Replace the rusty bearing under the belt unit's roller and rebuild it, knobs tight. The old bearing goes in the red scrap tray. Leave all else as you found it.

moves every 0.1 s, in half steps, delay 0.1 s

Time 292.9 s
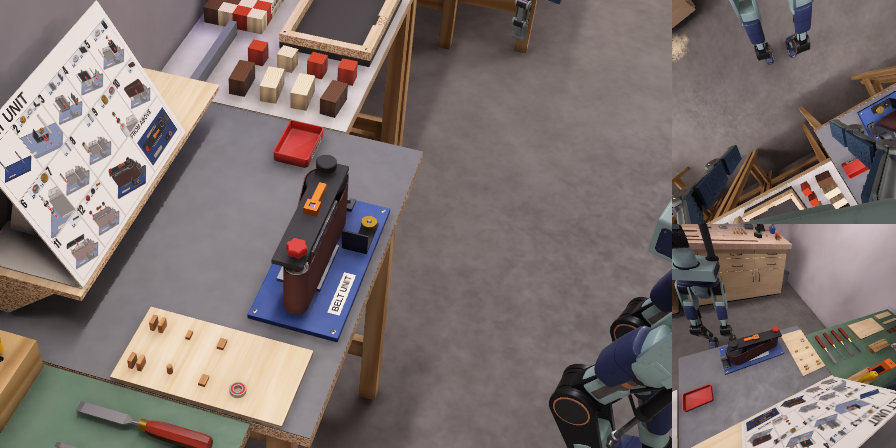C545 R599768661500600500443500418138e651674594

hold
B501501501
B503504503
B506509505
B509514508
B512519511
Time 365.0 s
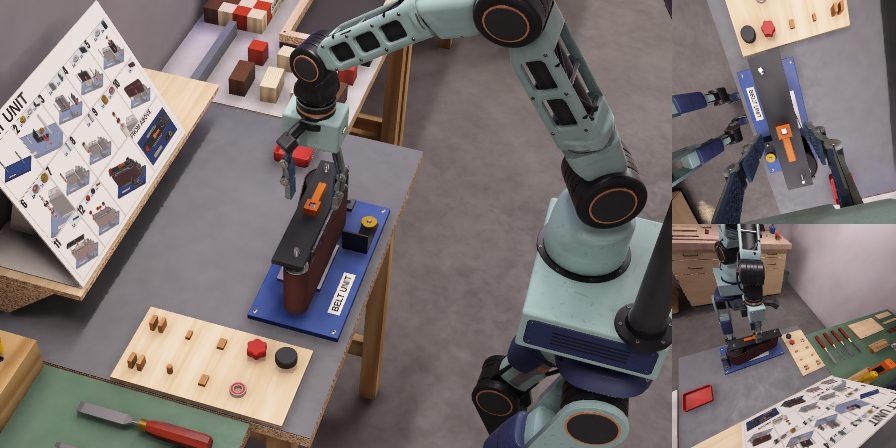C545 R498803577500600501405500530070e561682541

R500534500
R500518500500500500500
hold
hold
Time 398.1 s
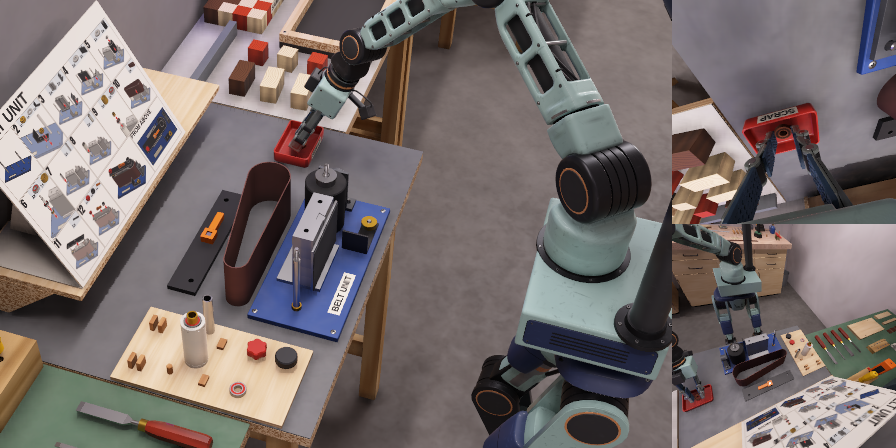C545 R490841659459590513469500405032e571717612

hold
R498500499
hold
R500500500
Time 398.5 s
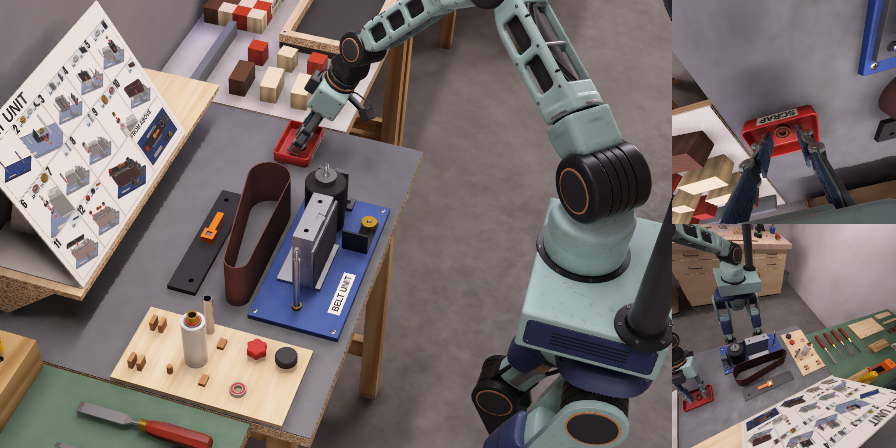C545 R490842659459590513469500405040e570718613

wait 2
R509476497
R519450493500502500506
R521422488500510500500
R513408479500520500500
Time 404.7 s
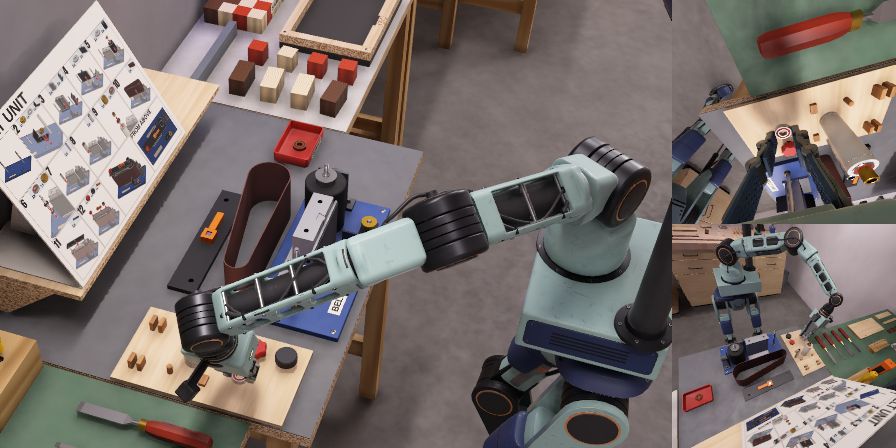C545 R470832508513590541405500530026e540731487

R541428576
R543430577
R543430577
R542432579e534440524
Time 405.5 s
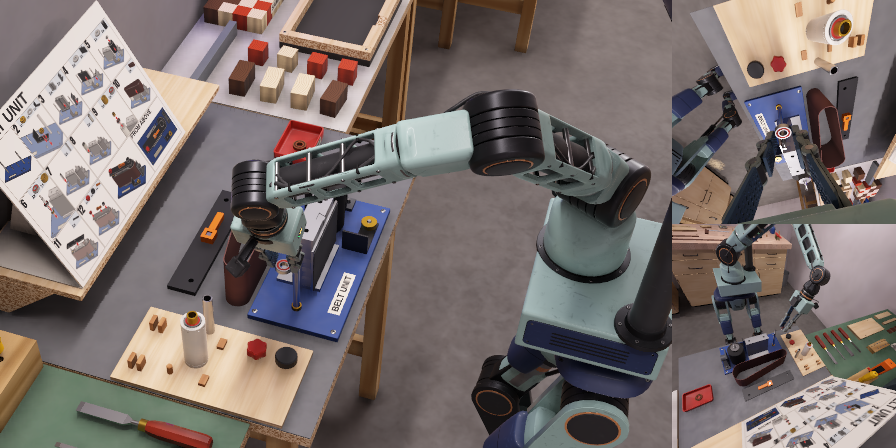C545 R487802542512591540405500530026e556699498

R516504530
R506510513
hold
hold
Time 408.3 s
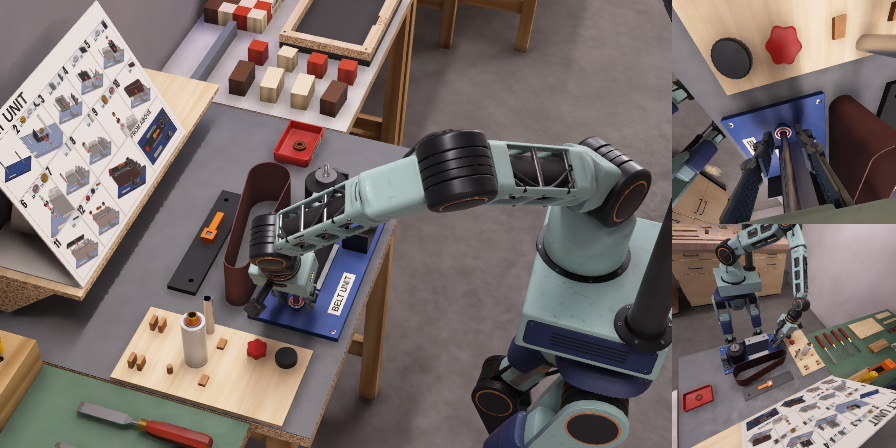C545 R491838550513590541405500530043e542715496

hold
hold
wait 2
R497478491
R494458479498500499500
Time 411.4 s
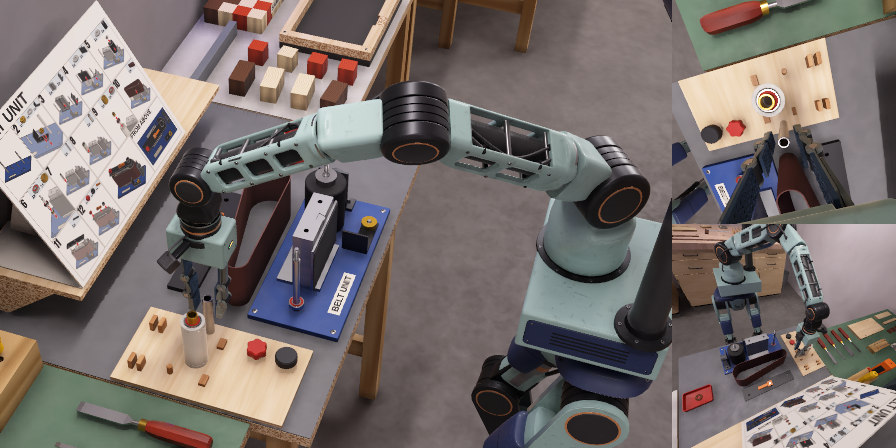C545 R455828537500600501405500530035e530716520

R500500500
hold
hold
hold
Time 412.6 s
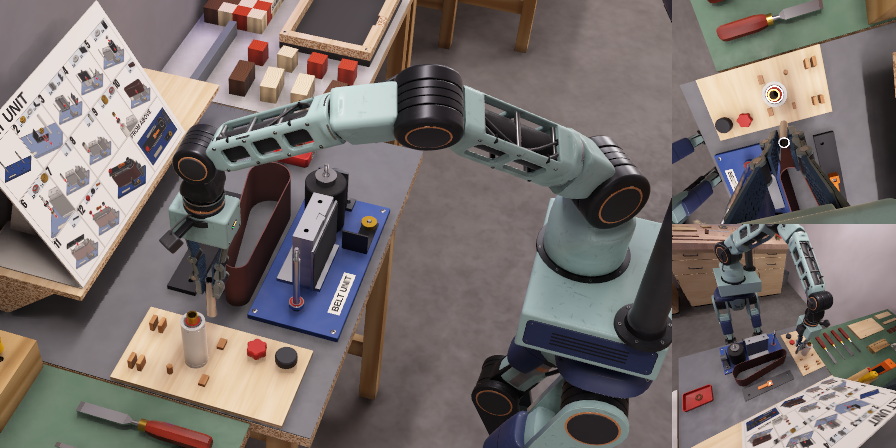C545 R457814538500600501405500530016e536708520

R564428523e558436504
R572434523
R578442525
R580448526
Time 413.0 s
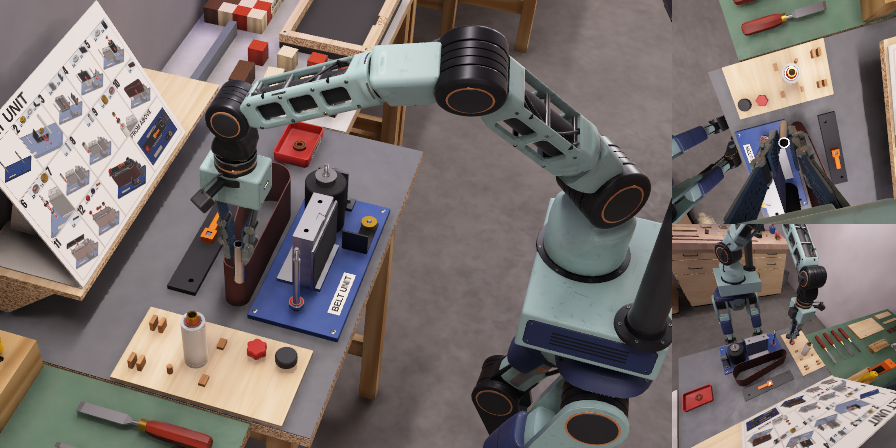C545 R470798543499600501405499531016e549693521

R579454527
R574462526
R554478521
R536492513
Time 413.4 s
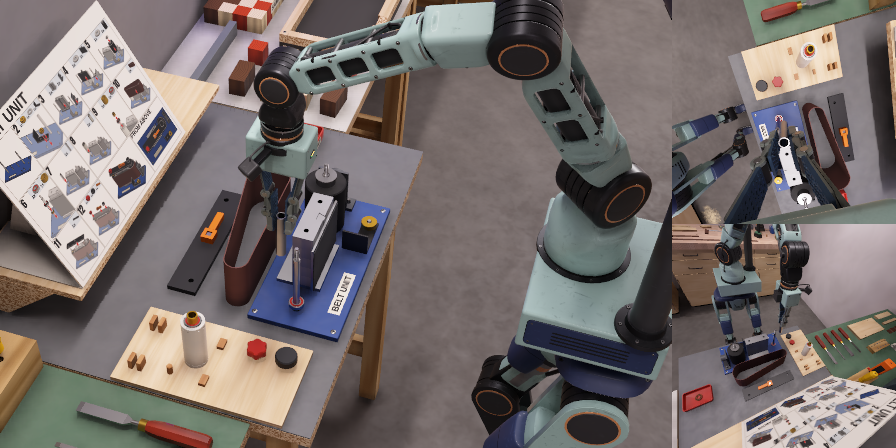C545 R487788549499600501405499530016e564682525

R517500507
hold
R500500500
hold
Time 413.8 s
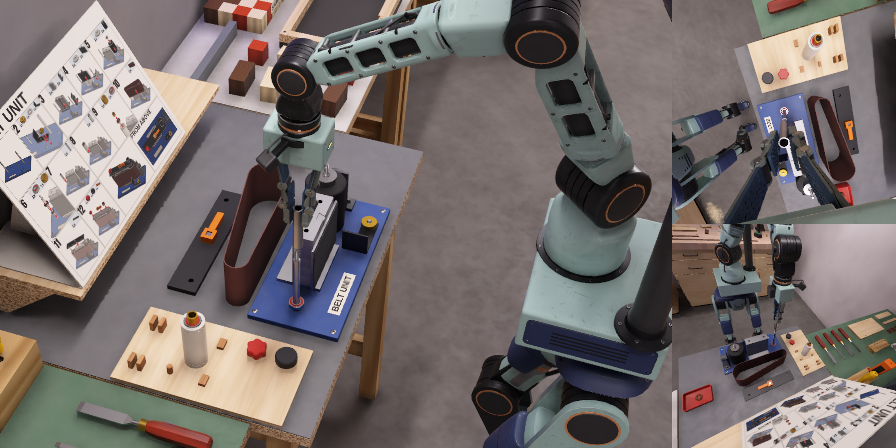C545 R492787551500600501405500530016e568679527

R498502499
R498512499
R497526501
R497532501
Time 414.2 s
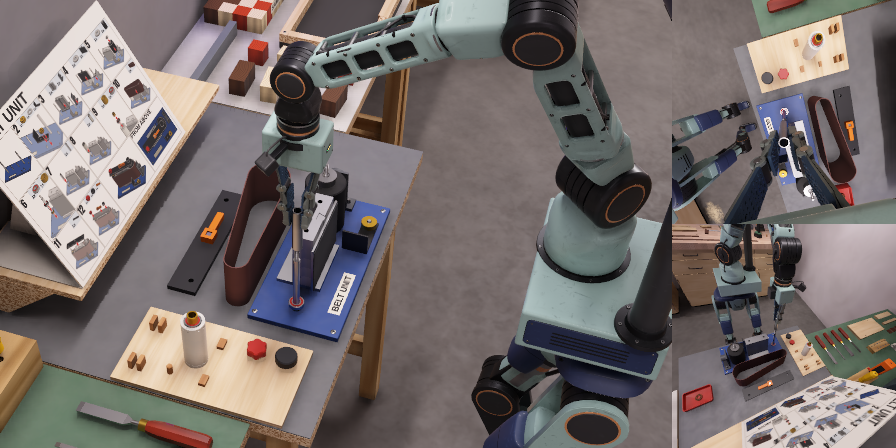C545 R491789551501600501405500530016e567680526

R500534500
R501536498
R500540500
R499554502
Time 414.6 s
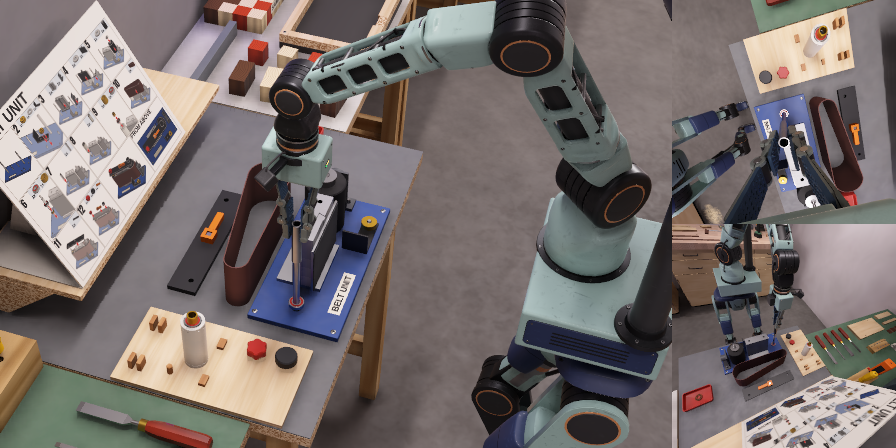C545 R491797551501600501405500530016e563682525

R499568502
R500576500
R502574501
R502564501499500502500
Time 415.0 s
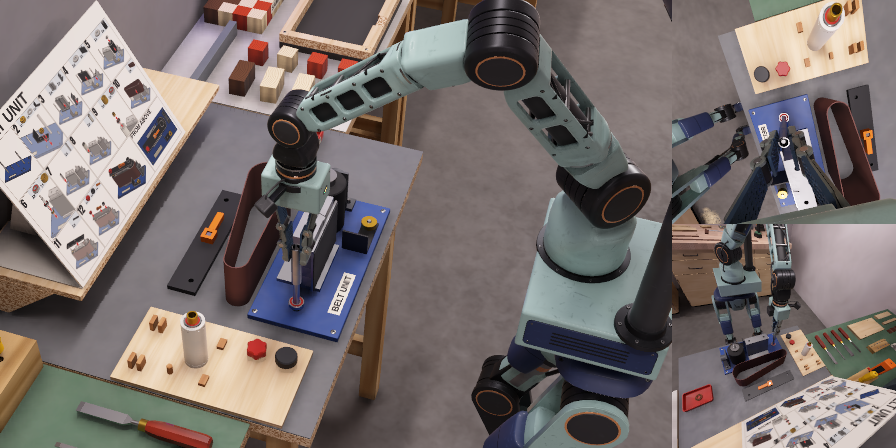C545 R491812551501600501405501530016e556687524

R502548501
R502532501
R502522501
R500512500
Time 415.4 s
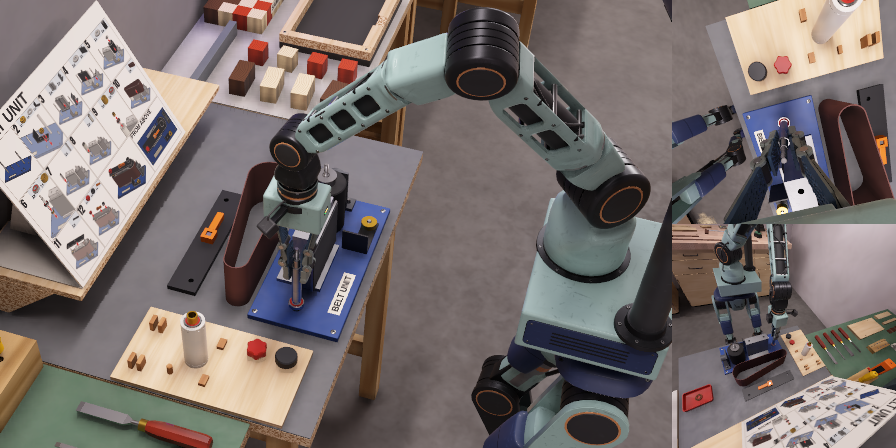C545 R491822551500600501405500530016e550691524

hold
hold
R502500501500500500519
hold
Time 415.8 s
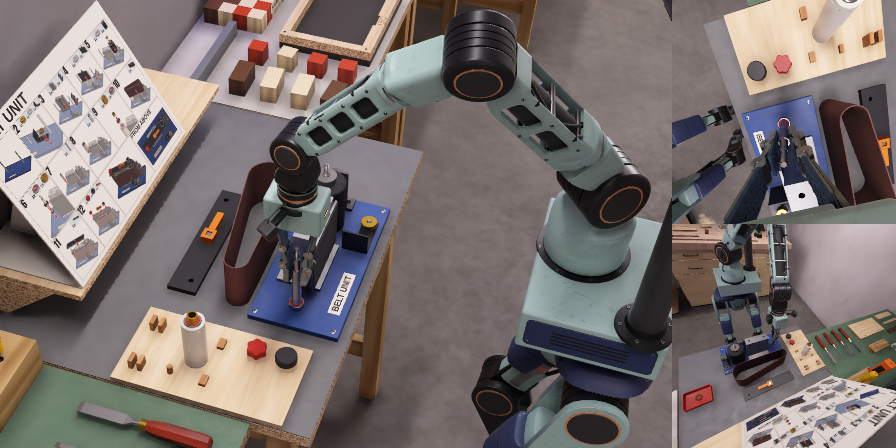C545 R491823551500600501405500530016e549692525

hold
hold
hold
hold
R498478499
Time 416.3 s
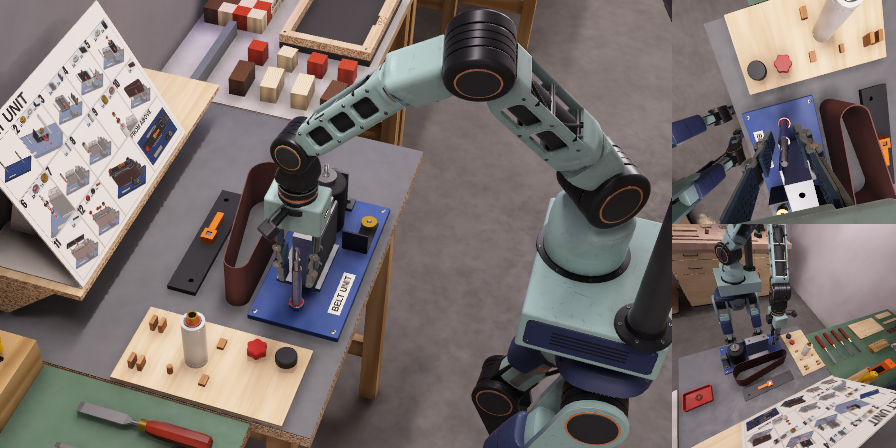C545 R492823551500600501405500530035e549692525

R497454501
R497428501
R498412499500500500521
R495404496
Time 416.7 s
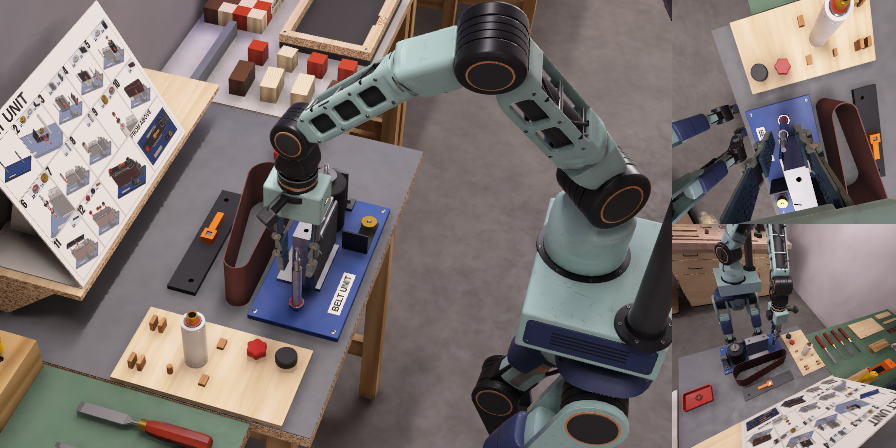C545 R491814551500600501405500530035e554688525

R487404494e537478497
R473418481
R456442467
R435476454
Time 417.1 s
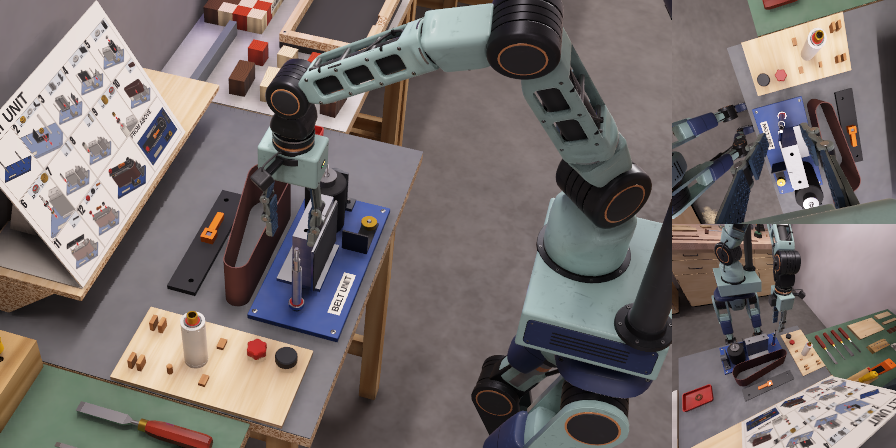C545 R488794549500600500405500531056e562683525

R420510449
R414536447
R418546449
R422548448
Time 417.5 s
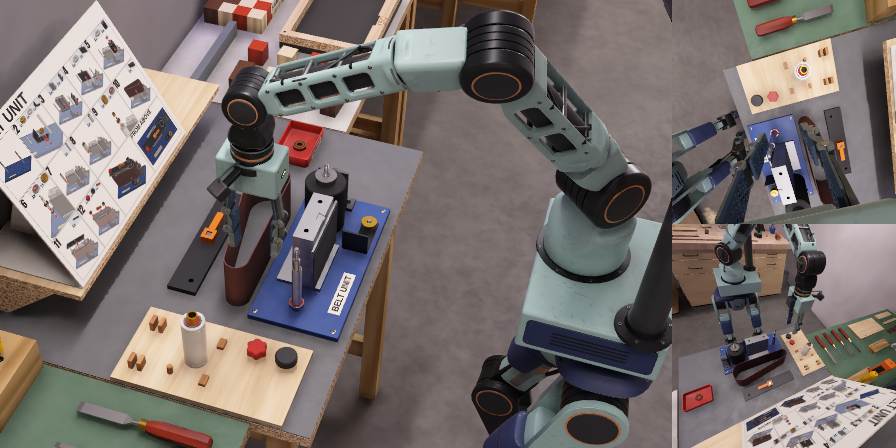C545 R473794539501600501405501531056e552691520

R424550448
R429550452
R436548457
R453540468
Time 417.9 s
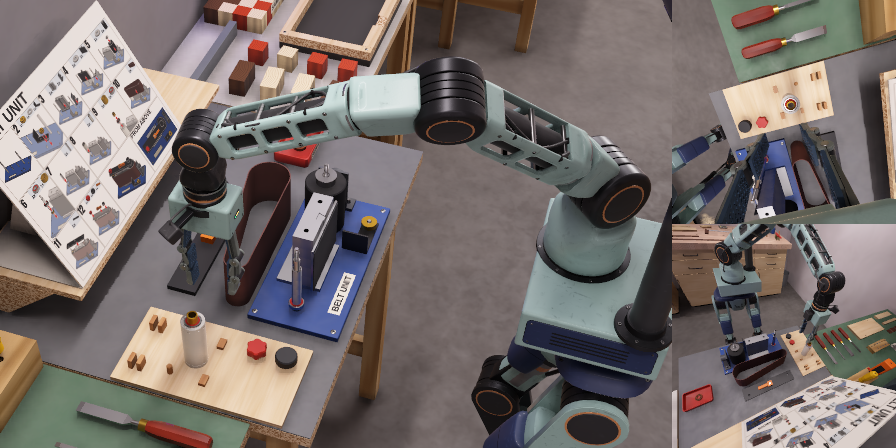C545 R457804528501600501405501530056e539705516

R471530480
R487516489
R497506497
hold
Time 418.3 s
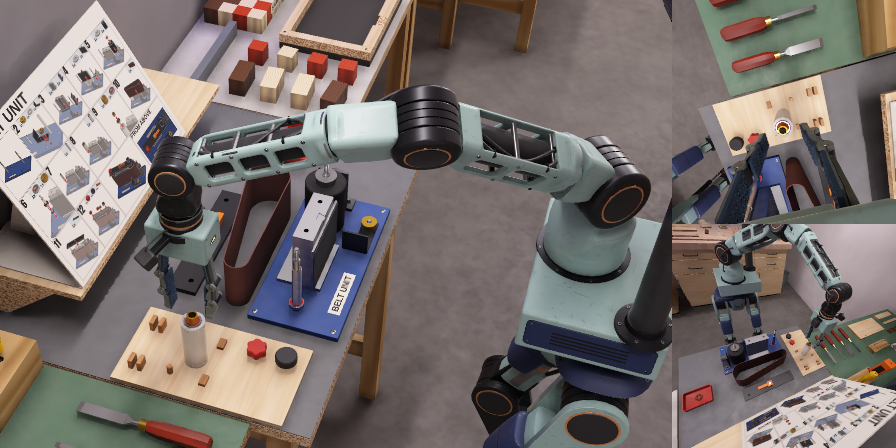C545 R450810523501600501405501530056e533714515

hold
R499518497
R499536496
R501552496
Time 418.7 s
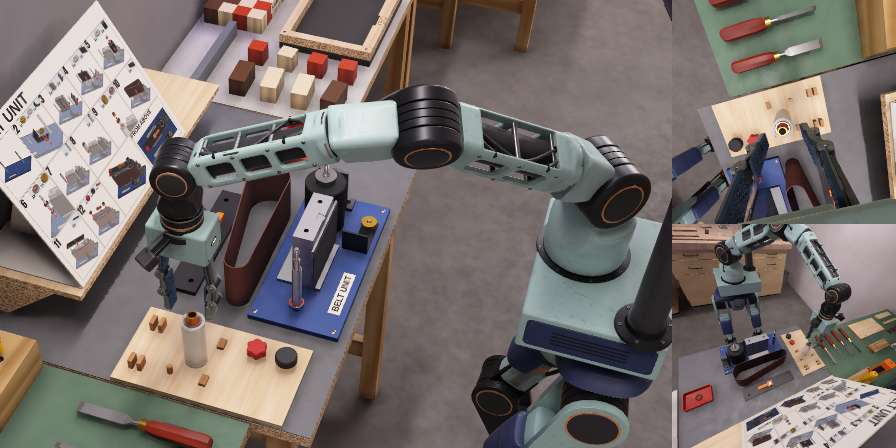C545 R450812523500600500405500530056e533714515

R503554497
R503544499
R501530498
R500514500
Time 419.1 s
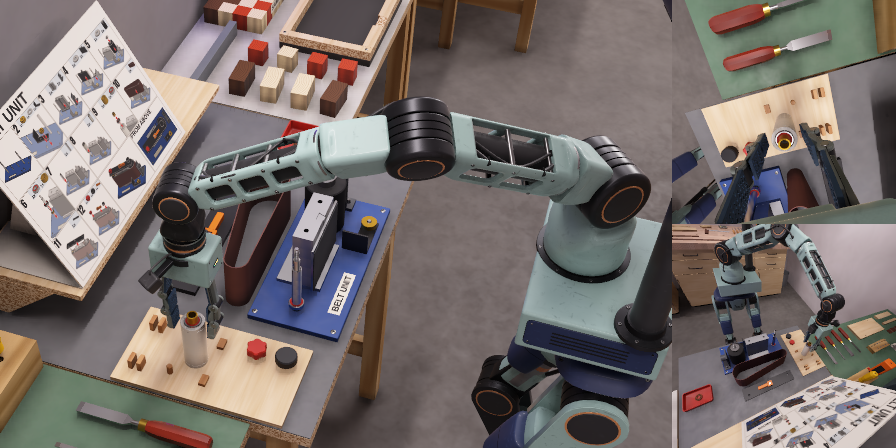C545 R450822522501600501405500530056e531718514

hold
R500500500
R500500500500500500471
hold
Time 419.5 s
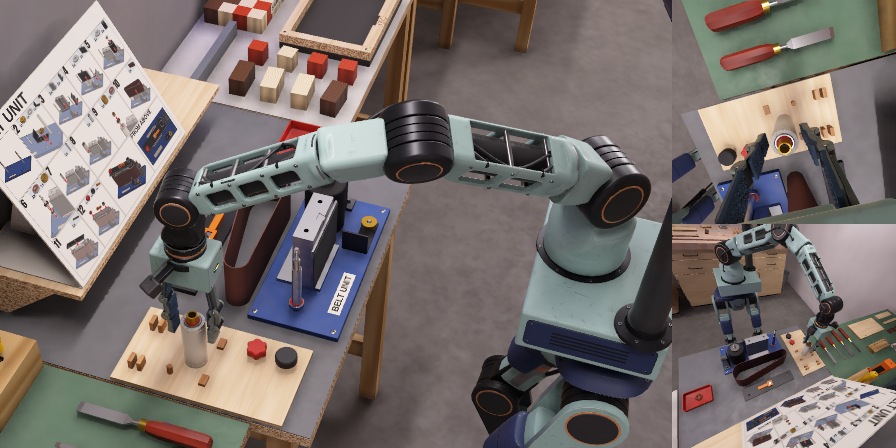C545 R450824522500600501405500530056e531719514

R500500500
hold
hold
hold
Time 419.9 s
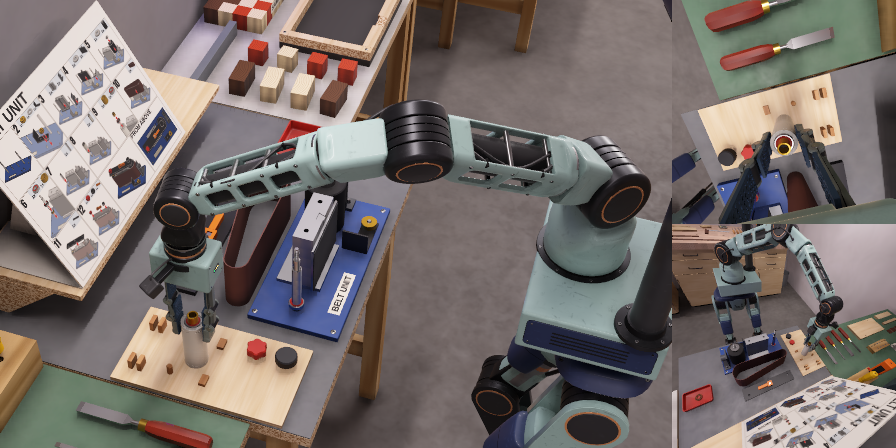C545 R450824522500600501405500530039e531719514

hold
hold
R500478500
R501454503
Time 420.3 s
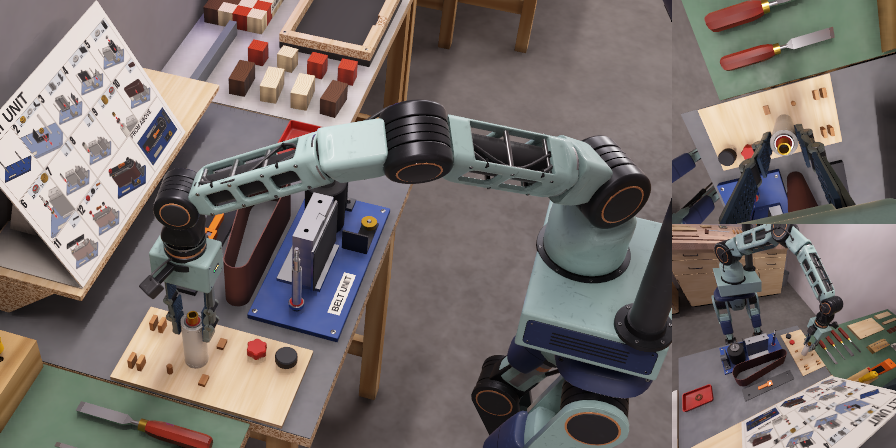C545 R450824522500600501405500530039e531719514

R510428507
R523416514
R537412522
R550420533e547436504
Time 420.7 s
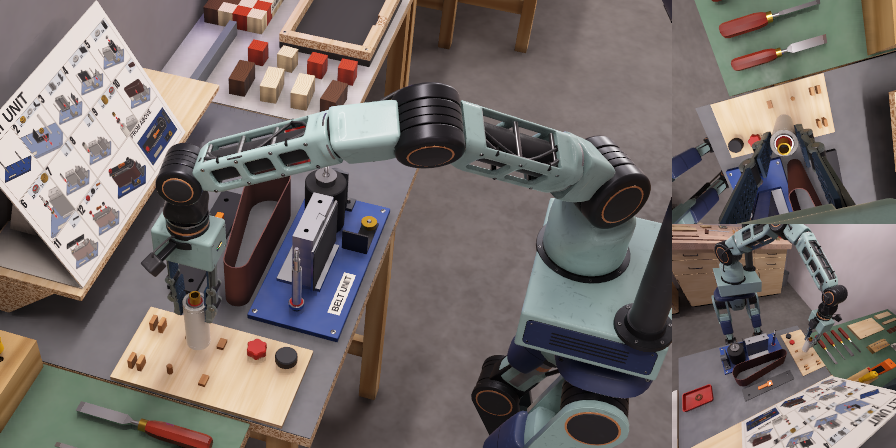C545 R452811523500600500405500530039e535711515

R560430542
R566438544
R570446550
R572452552
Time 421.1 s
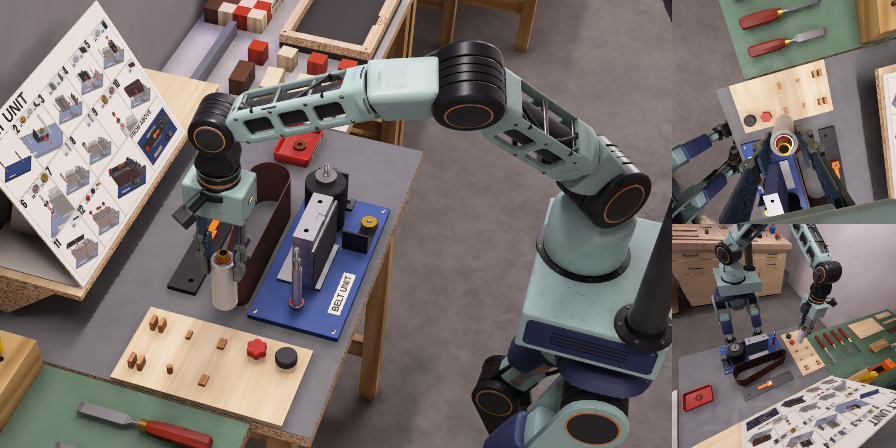C545 R465795532499600500405499530039e547696517

R573454553
R573456553
R570464550
R563476545
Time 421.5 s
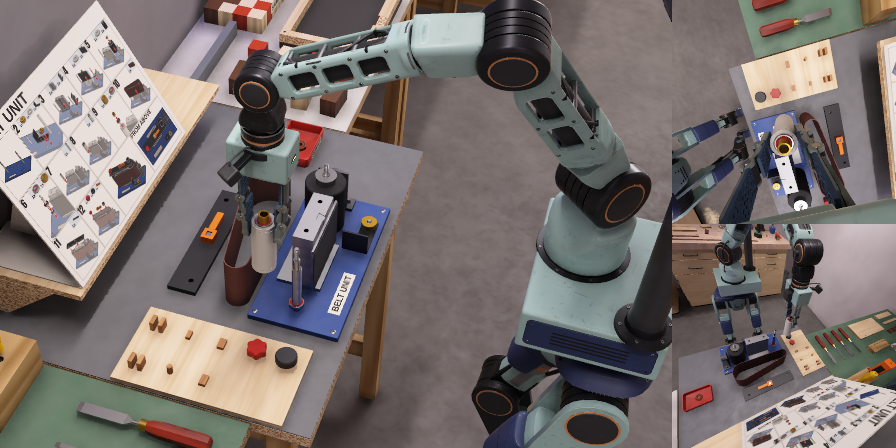C545 R480785543499600500405499530039e561684523

R545496531
R526512519
R510512507
hold
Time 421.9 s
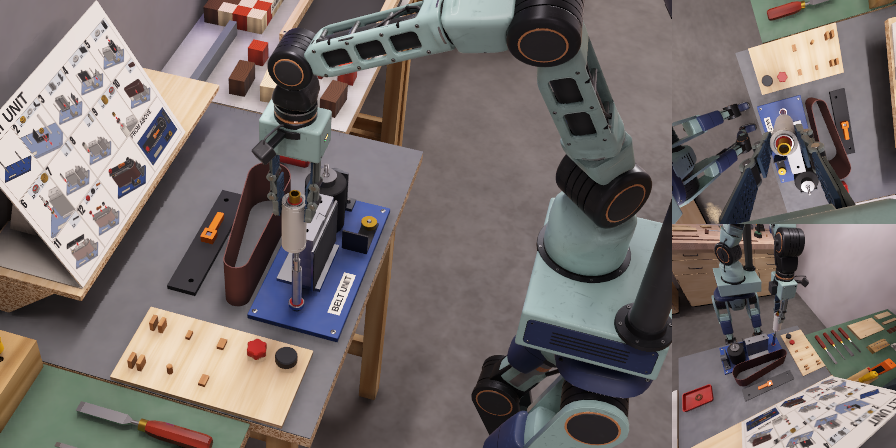C545 R490784551500600500405500530039e568679527

hold
hold
R501514498
R501532496
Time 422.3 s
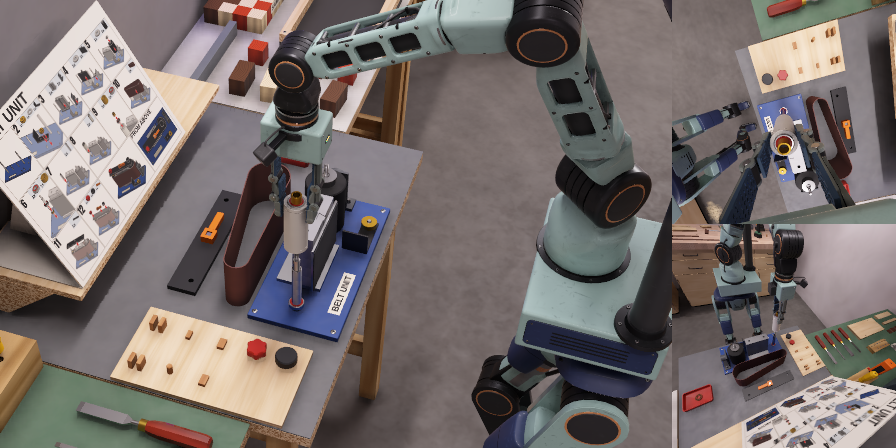C545 R491784551500600501405500530039e568679527

R501550498
R501560503
R503570503
R502572501
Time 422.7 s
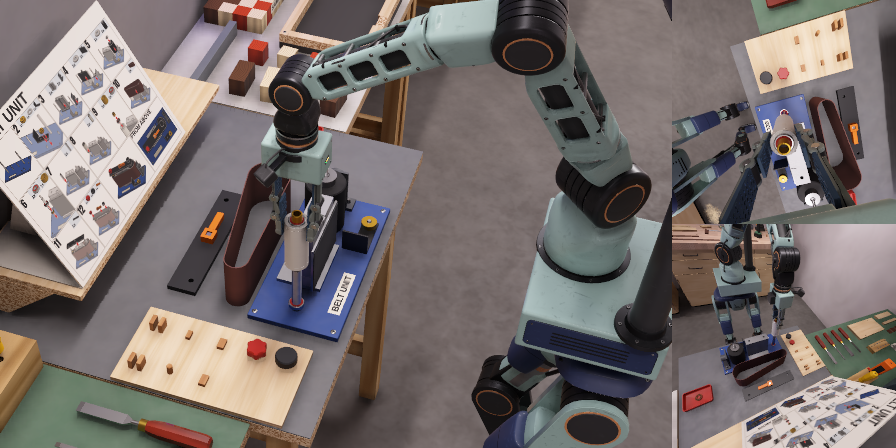C545 R491796551501600500405501530039e564681526

R503560499
R501544498
R502534501
R502532501
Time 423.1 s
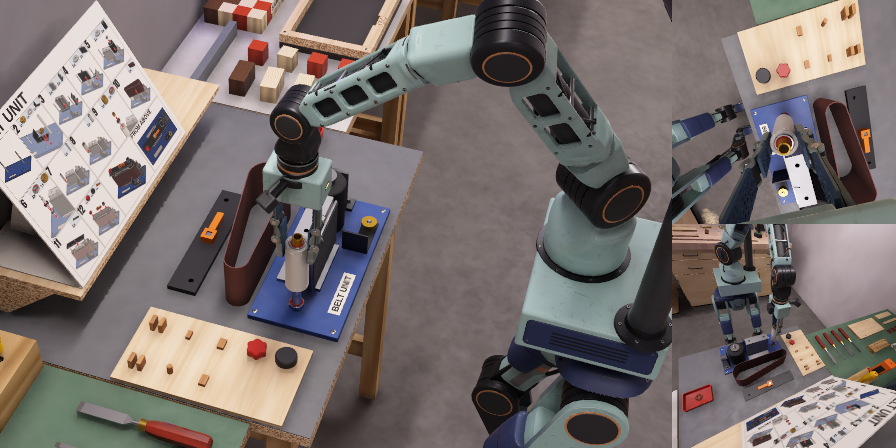C545 R491808550500600501405500530039e558685525

R500530500
R500530500
R500530500
R502530501
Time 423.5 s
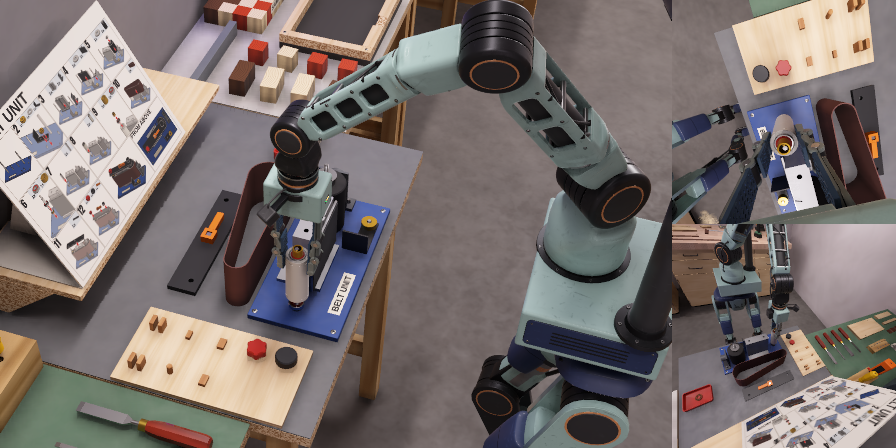C545 R491815551500600501405500530039e554688524

R502530501
R502524501
R500514500
hold
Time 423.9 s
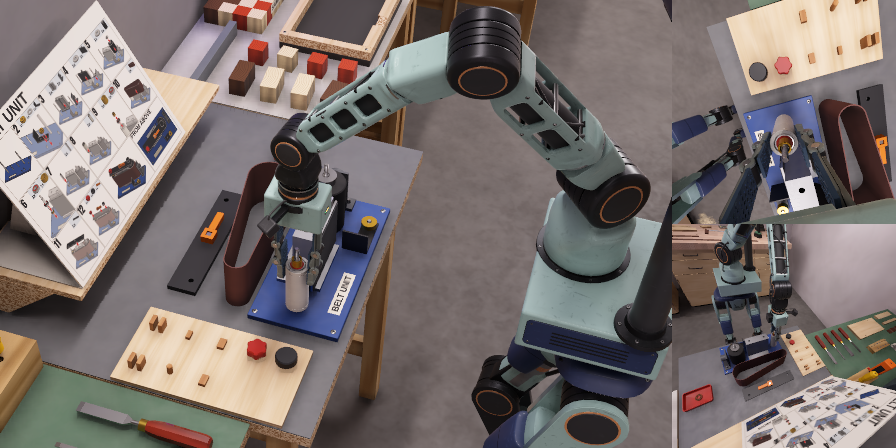C545 R492821551500600501405500530039e551691524

hold
R502502501500500500517
hold
hold
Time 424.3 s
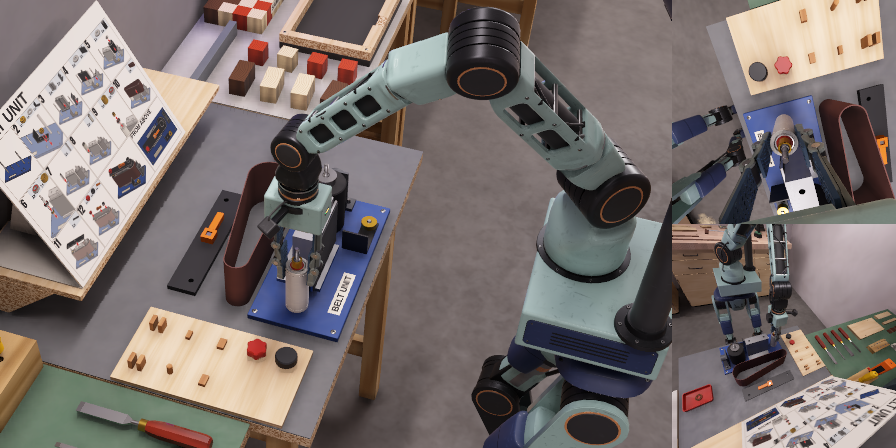C545 R492821551500600501405500530042e550691524

hold
hold
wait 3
R498476499
R497448501e527480494
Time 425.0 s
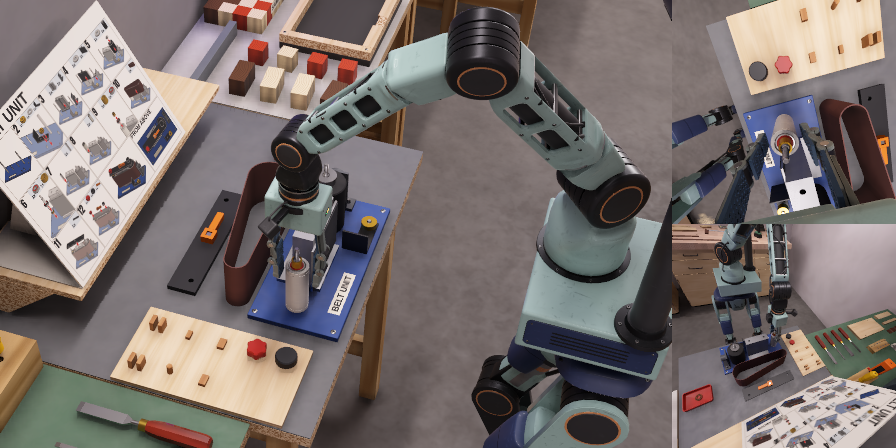C545 R492822551500600501405500530056e550691524

R497424503500498500500
R496414507500498500528
R485420527500496500500
R475440551501494498500
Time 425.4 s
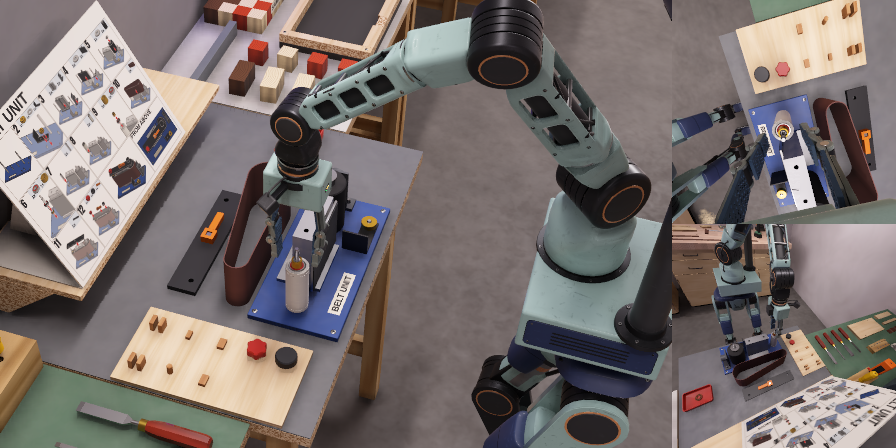C545 R491807551500600500404500530057e558685525

R464480574501494498500
R455514589500496500500
R452536590498496499500
R455546589500496500500
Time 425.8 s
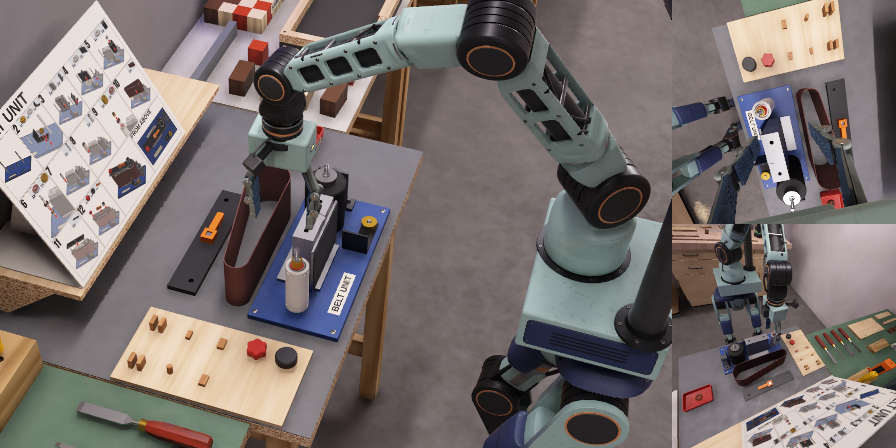C545 R484801565500600501403500526084e553688531

R459550583
R464548574501498503500
R474540557501496503500
R485530535
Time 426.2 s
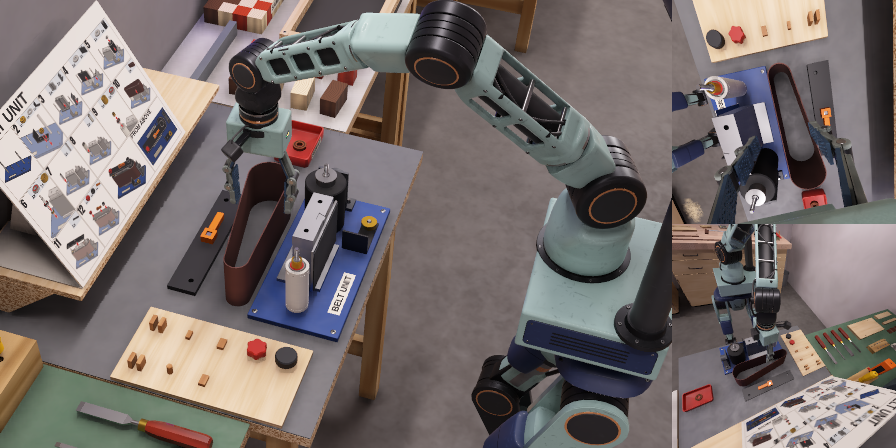C545 R474811583501600500403501524084e539699540

R493516517
hold
hold
hold
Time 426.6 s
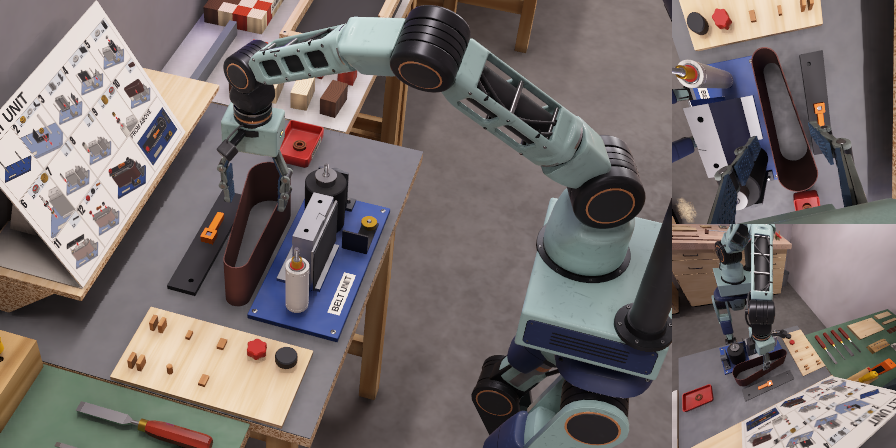C545 R472815588501600501403500522084e536703544

R498516499500498500500
R497530501
R497542501
R501544503
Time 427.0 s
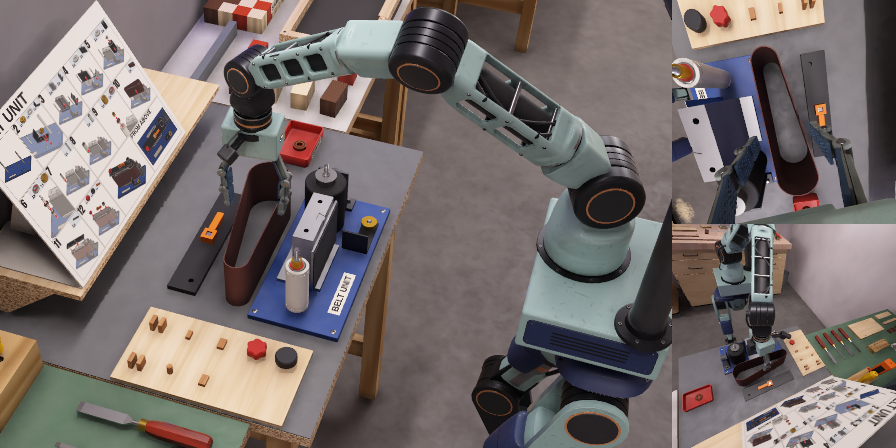C545 R472818588500600501402500521084e535704544

R501536503
R499522502
R500510500
hold
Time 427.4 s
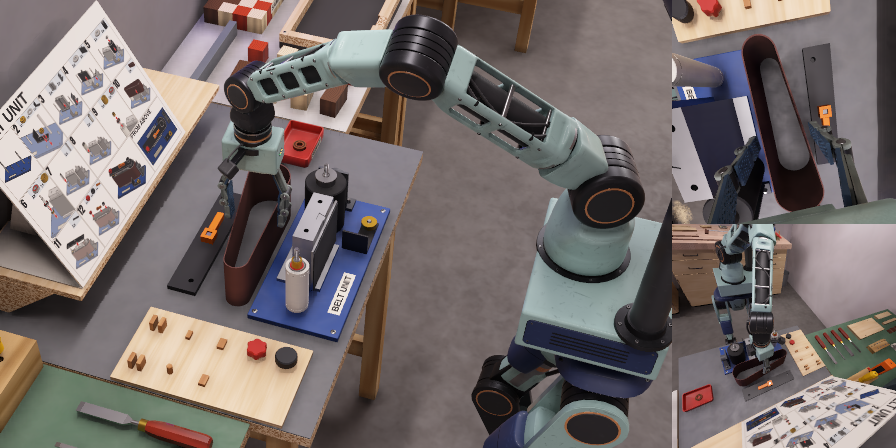C545 R472825589501600501402501521084e532708545

hold
R498500499500500500468
hold
R500500500
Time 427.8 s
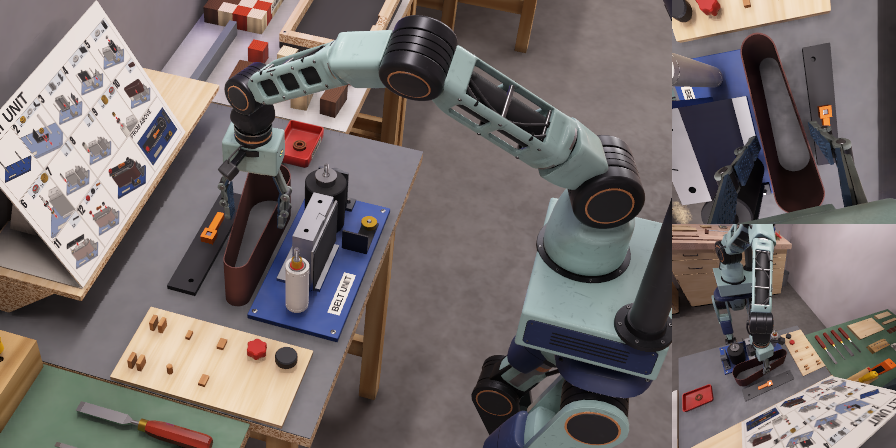C545 R472826589500600501402500521083e532708545

hold
hold
hold
hold
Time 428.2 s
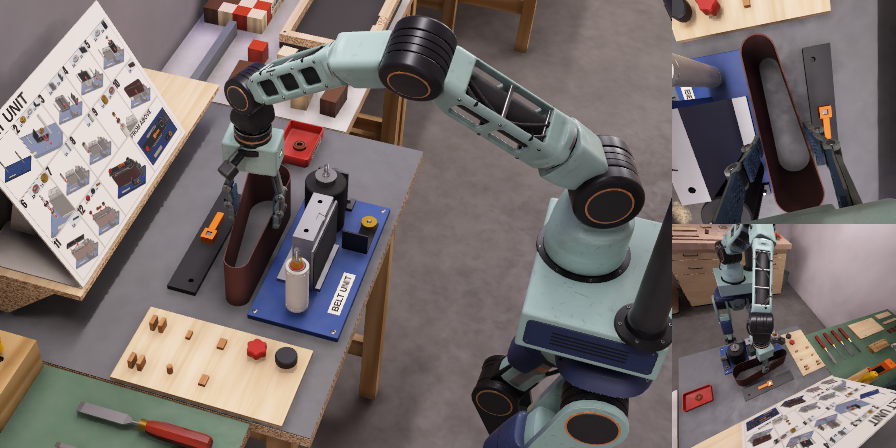C545 R472826589500600501402500521066e532708545

hold
R500478500
R498452499
R497422501
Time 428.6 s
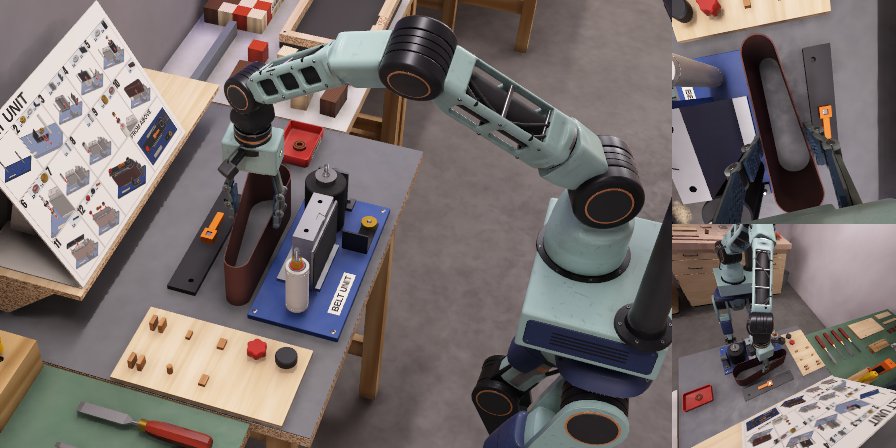C545 R472824589501600501402500521066e533707545

R499402504
R499390504e530464491
R503392499e531466489
R515394492e539460489
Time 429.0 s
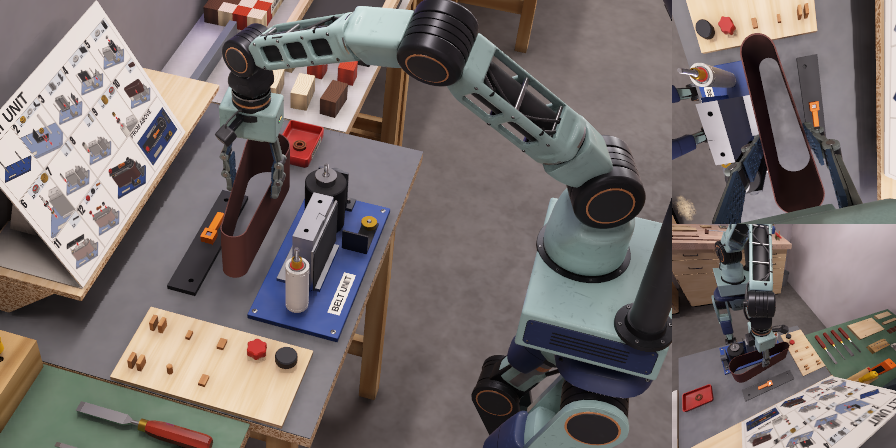C545 R471804589500600501402500521066e539700543

R531400487e550452487
R559424479e562444482
R580452473
R591480470498502499500
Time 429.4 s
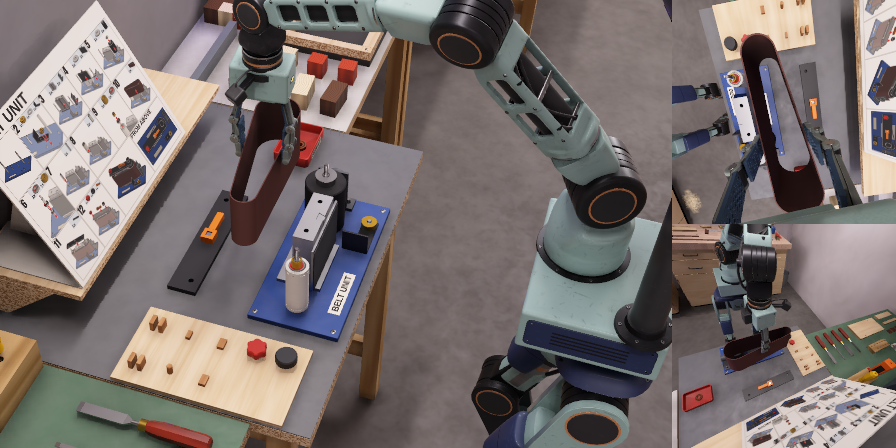C545 R478784586500600501402500521066e550689540

R590502474
R566520483
R537532491
R514540494
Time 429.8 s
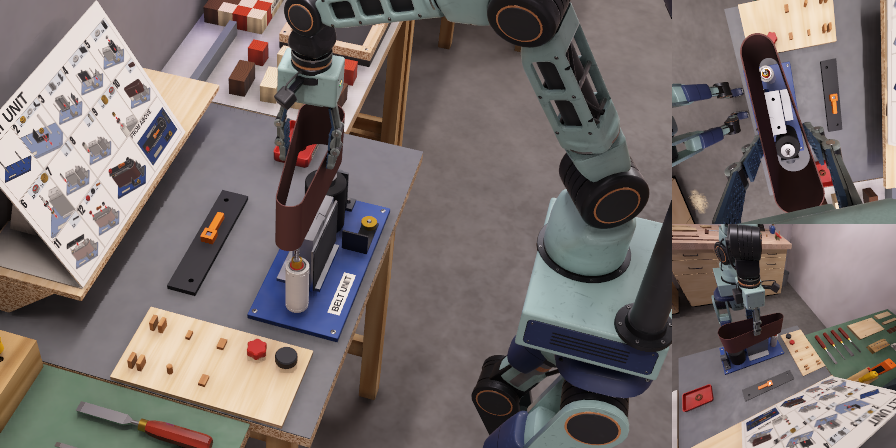C545 R496783581499600500403499522066e566679538

R503542497
R500524500
R500508500
hold
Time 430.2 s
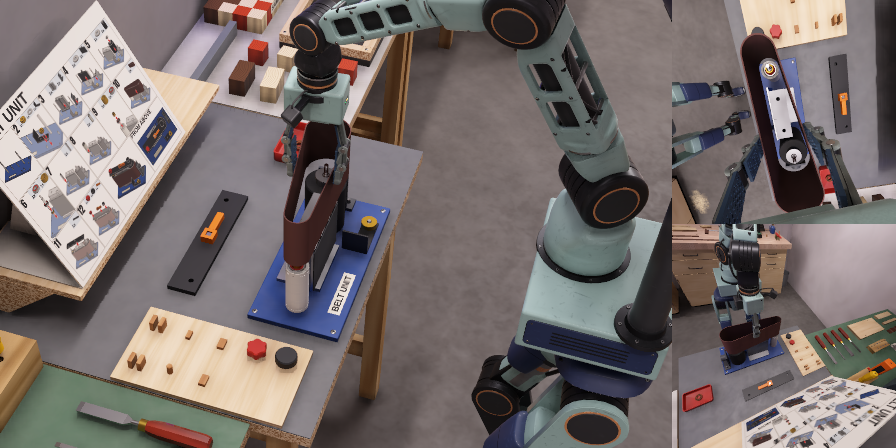C545 R498791581500600500403500522066e564680538

hold
hold
R499504497
R499508497
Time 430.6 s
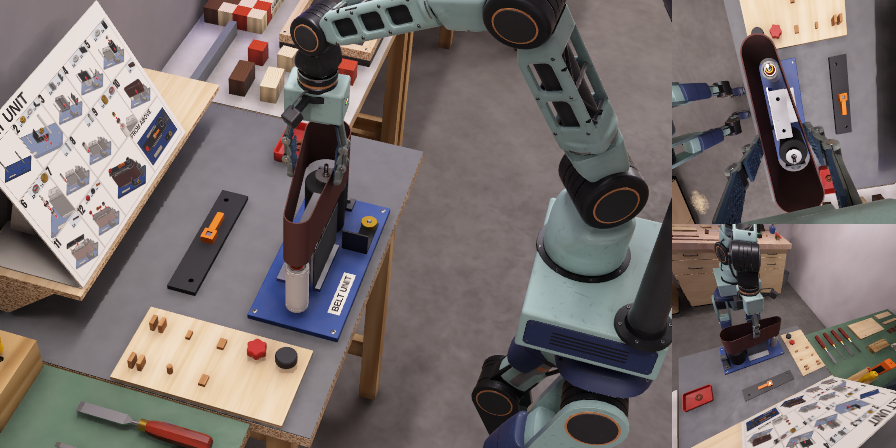C545 R498791581500600500403500522066e564680538

R499508497503500499500
R500508500
R500510500
R500510500
